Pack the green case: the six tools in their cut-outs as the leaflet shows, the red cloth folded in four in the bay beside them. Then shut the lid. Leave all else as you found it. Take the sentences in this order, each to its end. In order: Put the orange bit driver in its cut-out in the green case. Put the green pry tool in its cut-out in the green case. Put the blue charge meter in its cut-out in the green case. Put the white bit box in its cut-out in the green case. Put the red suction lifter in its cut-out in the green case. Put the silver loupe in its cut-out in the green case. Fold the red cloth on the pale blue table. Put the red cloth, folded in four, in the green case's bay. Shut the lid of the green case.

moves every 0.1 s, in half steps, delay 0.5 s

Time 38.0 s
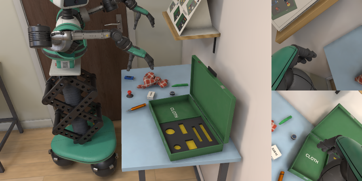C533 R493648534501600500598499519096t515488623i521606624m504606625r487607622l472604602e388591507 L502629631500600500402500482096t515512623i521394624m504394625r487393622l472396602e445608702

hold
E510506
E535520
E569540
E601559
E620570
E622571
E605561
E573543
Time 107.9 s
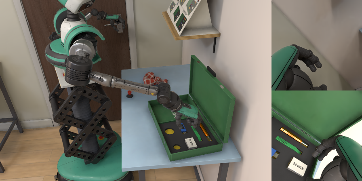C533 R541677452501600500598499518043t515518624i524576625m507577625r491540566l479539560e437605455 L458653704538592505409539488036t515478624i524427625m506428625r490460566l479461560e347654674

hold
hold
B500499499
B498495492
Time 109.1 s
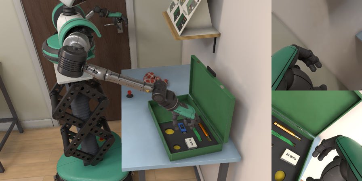C533 R534671440500600499599500513043t515518624i524576625m507577625r491540566l479539560e432596447 L466650696538593503408538493036t515478624i524427625m506428625r490460566l479461560e356652669

B489474460
B492482472
B496491486
L503502508498500501500
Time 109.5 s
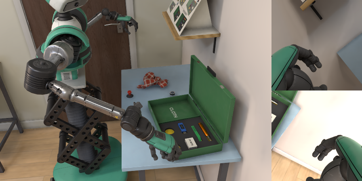C533 R508672401500600500600500496043t515518624i524576625m507577625r491540566l479539560e409596426 L484649665538593497408538508036t515478624i524427625m506428625r490460566l479461560e371652658

hold
hold
hold
hold
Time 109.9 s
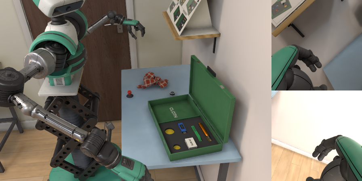C533 R485672376500600501599500484043t515518624i524576625m507577625r491540566l479539560e390596414 L493648641537593493410538520036t515478624i524427625m506428625r490460566l479461560e380652648

E504501
E524503
E555507
E587510
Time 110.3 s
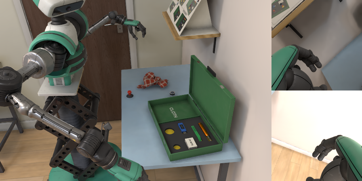C533 R484672376500600500599500483043t515518624i524576625m507577625r491540566l479539560e389596413 L494649641536593492409537520036t515478624i524427625m506428625r490460566l479461560e381652648

E609513
E612513
E595511
E562507
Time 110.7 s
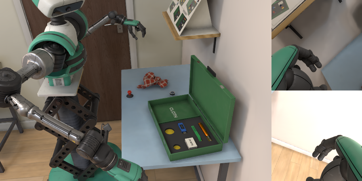C533 R484672375500600500599500483043t515518624i524576625m507577625r491540566l479539560e389596413 L494648640537593492410538520036t515478624i524427625m506428625r490460566l479461560e381652648

hold
hold
hold
hold
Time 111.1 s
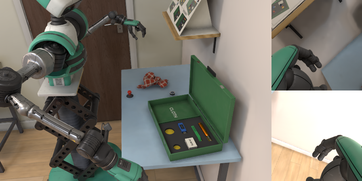C533 R484672375500600500599500483043t515518624i524576625m507577625r491540566l479539560e389596413 L494649640537593492410538520036t515478624i524427625m506428625r490460566l479461560e381652648

hold
hold
R500500512500496500500t500501500i500498500m500498500
R499502528500492500500t501504500i500499500
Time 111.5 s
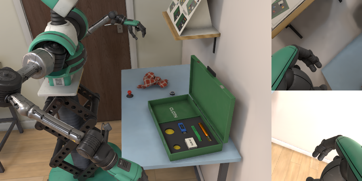C533 R484672376500600500599500483043t515518624i524576625m507577625r491540566l479539560e389596413 L494649640537593492410538520036t515478624i524427625m506428625r490460566l479461560e381652648

R497504554500484500500t500501500i500499500
R496506576500478500500t501505500i500498500m500498500r500500499
R496510600500470500500t500499500i500499500m499500500r499500500
R495512616502464500500
R495512626502462500500i500501500m500501500
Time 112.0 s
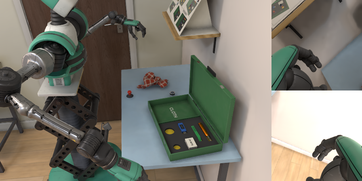C533 R484672377500600500599500485042t515518624i524575625m507576625r491540566l479539560e388596413 L494649640537593492410537520036t515478624i524427625m506428625r490460566l479461560e381652648

R493512626502462500500
R493512626502462500500
R495510626502462500500
R495510628502462500500
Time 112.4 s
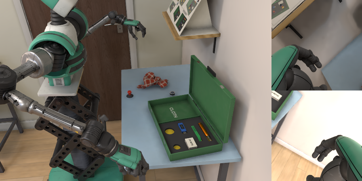C533 R483674395500600499600500503038t515521624i524574625m506574625r490540566l479539560e385594414 L494649640537593492410537520036t515478624i524427625m506428625r490460566l479461560e381652648

R495512628502460500500
R495512626502462500500
R495512626500462500500
R495512626500462500500e546528487
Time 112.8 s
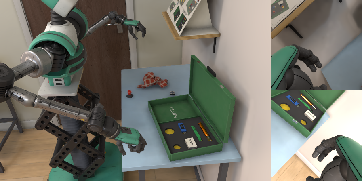C533 R481676422500600500595500531040t515519624i524575625m506575625r490540566l479539560e383593415 L494649640537593492410537520036t515478624i524427625m506428625r490460566l479461560e381652648

R495510626502464500500
R495510624502472502500
R493512626502482502500
R493512626500490500500
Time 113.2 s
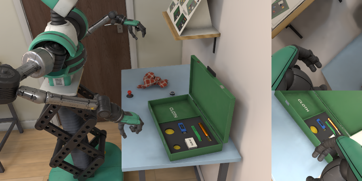C533 R480679449500600500582500557040t515519624i524575625m506575625r490540566l479539560e388593414 L494649640537593492410537520036t515478624i524427625m506428625r490460566l479461560e381652648

R493512626500492500500
R493512626500494500500
R493512624502494500500
R495510624502494498500e603568543
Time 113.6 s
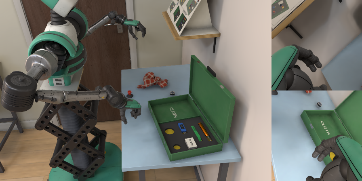C533 R479681476500600500567500575040t515519624i524575625m506575625r490540566l479539560e400600411 L494648640537593492410537520036t515478624i524427625m506428625r490460566l479461560e381652648

R495510624500494498500e607568559
R493512626500492500500e604568575
R493512626500492500500
R493512626500494500500
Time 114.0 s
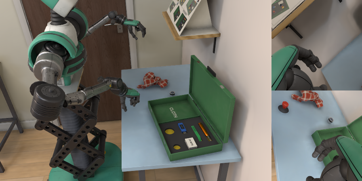C533 R477684503499600500562501578040t515519624i524575625m506575625r490540566l479539560e419612413 L494649640537593492409537520036t515478624i524427625m506428625r490460566l479461560e381652648

R493510624500494500500
R493510618502492498500e561542606
R493512606502492498500
R494522580500492498500
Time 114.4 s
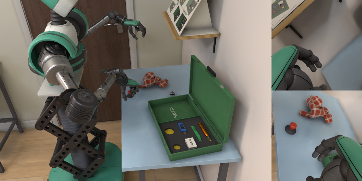C533 R476687530500600500558500581040t515519624i524575625m506575625r490540566l479539560e441626425 L494649640537593492409537520036t515478624i524427625m506428625r490460566l479461560e381652648

R497534554502488500500
R497536526502488500500
R498528508502490500500
R500516500
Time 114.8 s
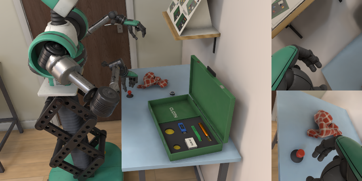C533 R475689556500600500554500584040t515519624i524575625m506575625r490540566l479539560e458638447 L494649640537593492409537520036t515478624i524427625m506428625r490460566l479461560e381652648

hold
hold
hold
R500506498
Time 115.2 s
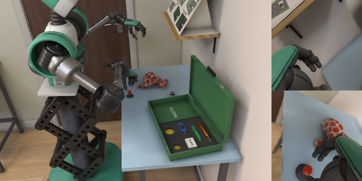C533 R474696566500600500548500588040t515519624i524575625m506575625r490540566l479539560e461643459 L494649640537593492410537520036t515478624i524427625m506428625r490460566l479461560e381652648

R502514498500500498500t500503500i500498500m500498500
R502522498i500499500m500499500
R502524500t501510498i500496499m500496499r500500498l500500498
R500522500t501500500i500501500m500500501r501500500l501500500
R500516500t500506499i500497500m500497499r500500499l500500499
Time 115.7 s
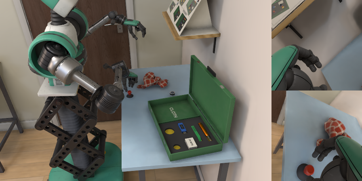C533 R474697566500600500546500589040t515519624i524575625m506575625r490540566l479539560e461644459 L494649640537593492410538520036t515478624i524427625m506428625r490460566l479461560e381652648

R500508500t499498501i500500501m500499501r500500501l500500501
Rt499505501i500494501m500493500
Rt500509501i500489501m500489501
Rt500510500i500488500m500488500
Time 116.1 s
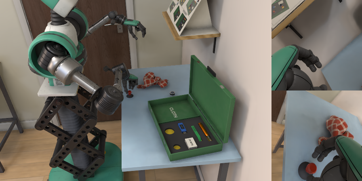C533 R475701566501600500546500589035t515523624i524573625m506573625r490540566l479539559e460645459 L494649640537593492410538520036t515478624i524427625m506428625r490460566l479461560e381652648

Rt501505499i500496499m500497499
Rt501512496i499496498m499495497r500501498l501501498
Rt502521492i498493497m499492495r500500497
R500498500t502521492i498491497m499490496l501500497
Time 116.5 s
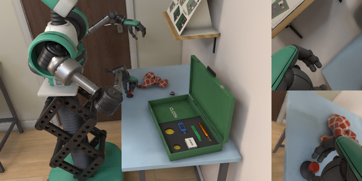C533 R475704566501600500546500589030t515526624i524571625m506570625r490540566l478539559e459646459 L494649640537593492410538520036t515478624i524427625m506428625r490460566l479461560e381652648

R500488500t501517494m500490496r500500497l501500497
R500474498500502500500t500512496i499492498m500491497r500500497
R504452494498506500500l500500498e512478494
R508434486498508500500m500492497r500500497l500500498e514470488
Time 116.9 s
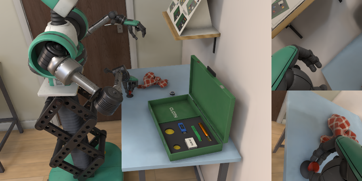C533 R475704566501600500546499589017t515531625i524563625m506564625r490540565l478539559e459646459 L494649640537593492410538520036t515478624i524427625m506428625r490460566l479461560e381652648

R519432468500512500500t499513496l500500498e507468472
R529444449500518500500t499514496r500501497l500501498
R544466425500524502500t500516494i499492497m500491496l500501498
R554484407500528502500t501519493i499492497m500490496r500501498l500501498
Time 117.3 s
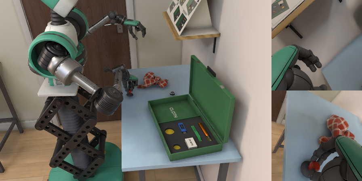C533 R475701566501600500547499588014t516534624i523563625m506563625r490540562l479540556e460645459 L494649640537593492410537520036t515478624i524427625m506428625r490460566l479461560e381652648

R559494397500528500500i499491497r500501499
R559498395500528500500t500512496i499495498m499493497r500501499l500501499
R561500393498528500500e460466437
R563500394498528500500r499501499e459464445
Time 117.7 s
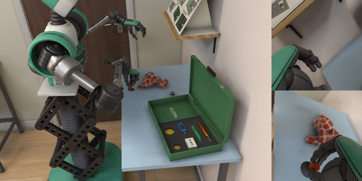C533 R479688559501600500555499583013t515534624i523562625m506563625r490540559l479540553e461639453 L494649641537593492410538520036t515478624i524427625m506428625r490460566l479461560e381652648

R563500394498528500500m500493497r499501499e459468451
R561500393500528500500e461470459
R561500395500528500500
R563498394500528498500
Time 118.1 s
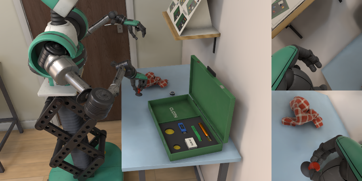C533 R491686538500600501571499570012t515535623i523561625m506562625r490541557l478541551e452634437 L494649640537593492410538520036t515478624i524427625m506428625r490460566l479461560e381652648

R561500393498528498500
R561500395498526500500
R556500403500524500500
R548502415500524500500
